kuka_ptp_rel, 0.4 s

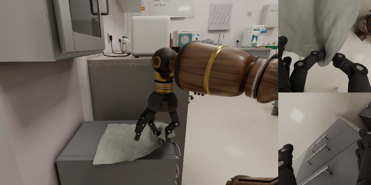R joints 3 0 99 0 -102 -90, 458 -237 698, 0 0 -100, 0 100 0, 126, tips 0 -75 145, 23 74 147, 0 74 147, -23 74 147. L joints -12 28 109 27 -94 50, 381 373 702, 2 2 -100, -75 -66 -3, 0, tips 0 15 143, 23 -78 145, 0 -1 146, -23 -78 145. Torso joints 738. Camera 140 748 977, 64 -71 -29, -75 -66 -1

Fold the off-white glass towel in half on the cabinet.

L: PTP_REL {A1 0.25, A2 0.23, A3 0.65, A4 0.29, A5 -0.79, A6 0.36}
